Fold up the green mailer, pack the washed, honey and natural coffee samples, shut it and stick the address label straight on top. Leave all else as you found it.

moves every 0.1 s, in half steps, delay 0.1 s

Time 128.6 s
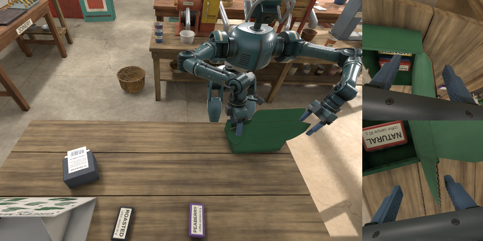C548 R566661390516598486511484402070e511621456 L648669397455587481511484402070e713617471

hold
R498502500500500500460 L498500500500498500460
R498502502500500500460 L494500501500498500460
R497502505500500500460 L492500503500500500460
R497502505500500500460 L492502503500500498460
R498502502500500500460 L494500501500500500460
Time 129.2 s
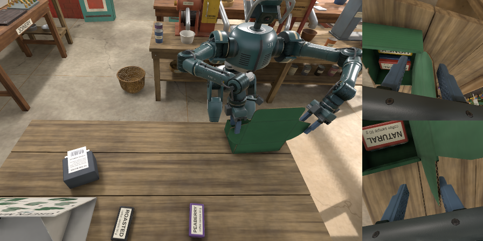C548 R565661390516598486511484402040e510622456 L647669398455587481512484402041e712616471

R500500502500502500461 L496500501500498500460
R499500506502510500500 L499502506500490502500
R500502510502520498500 L498502513498478502500
R501502516499538494500e480496516 L495502521497462507500
R502504524498552490500e473496521 L491504528497448509500e518456533
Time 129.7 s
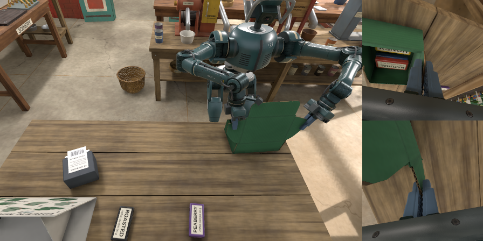C548 R565662392515597484495484401003e508621458 L646669400457586473527483405003e715614474

R505504528498560490500e475498518 L485508531500442510500e503438530
R508504525500560490500e480500516 L483508529500440510500
R512504522500558488500e488498510 L483508529500440510500
R514504522498556488500e490496510 L480510526499444508500e464446504
R516504522498556490500 L477510522501446508500e470476491
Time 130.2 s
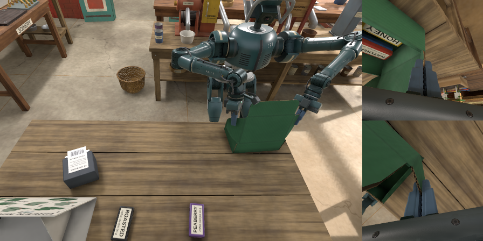C548 R567663399513596475445486418002e503621462 L642670407470581449572485433002e712598480

R517504519498556490500 L475512520501446508500e478506477
R521504519498562488500 L469512519500438510500e479534461
R528506520497572484500 L463512519498428514500e456538447
R532506519495574483500 L460514513496426515500
R531506517493568483500 L459514509494432515500
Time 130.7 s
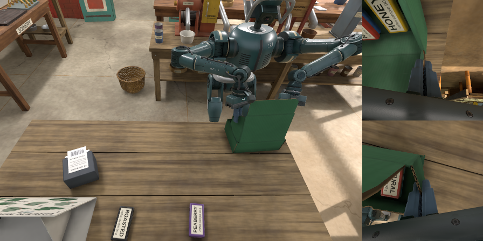C548 R572664404507594466407494465002e504620462 L634672412496575434599494486002e702602471

R527508516489552486500 L467516508492446512500
R521510515486536488500 L475518506489462508500
R515514516480522491500 L483522509485478505500
R509518519477510494500 L490526510480490501500
R507522519473502496500 L494530511477498498500
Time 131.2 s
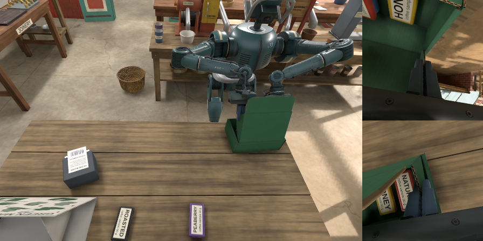C548 R575667408504586450400503497002e502621462 L629675414513563423598503519002e687605463

R505522517473498498500 L496530511477500496500e467520483
R504520513478496500500e489510508 L495528509481500497500e469518485
R504516511486496500500 L495522505487502498500
R505510507492496501500 L496516503495502497500
L496512503
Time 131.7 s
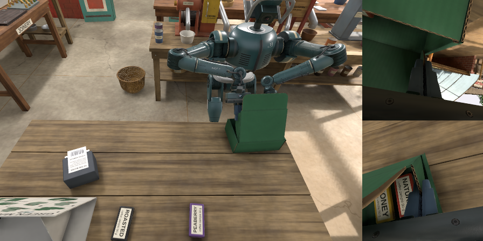C548 R575671412506575434400504497002e499625465 L628679415514547413598504519002e681609460

hold
hold
R507502503502498502540
R507500505502498502540
R507500507502498502540
R508498509502496502540
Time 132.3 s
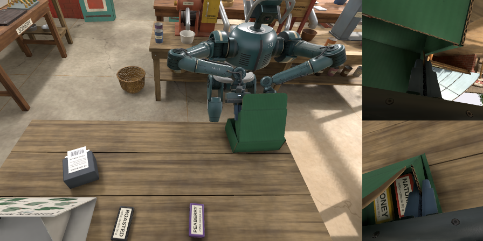C548 R575671412505575434400504497002e499625465 L628679415514547413598505519002e681609460

R508494511502496502540
R505488515502498502540
R501468528502498502540
R499448545505492503540
R506432558510468512540
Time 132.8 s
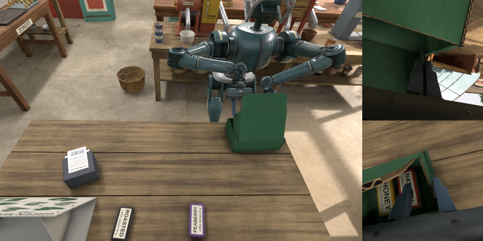C548 R576665419506576435400503494043e498622466 L628679416514547413598505518002e681609460

R513426563518446523533
R518426560521432529500e493456521
R521430553523426531500e506456511
R526434536525424530500
R531438517525426530500
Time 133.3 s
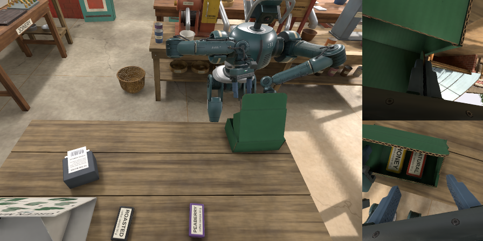C548 R581646434518589458422487439076e498611470 L628679416514547413598504518002e681609460

R536442498525426530500
R537446481523426531500
R540454461523426529500
R545466440523428529500
R546486415521434527500e619482447
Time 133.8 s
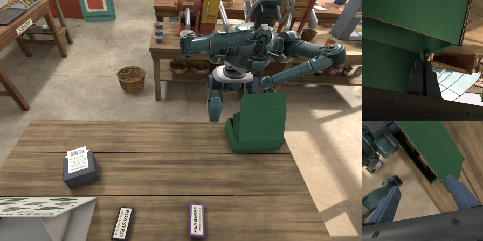C548 R591632427510599490481492402076e519604457 L628679416514547413598504518002e681609460

R544506401516444522500e619480462
R529528410509464515500e587492477 L500508498504500499500
R513546435503484508500e550510483
R502554477
R496556515
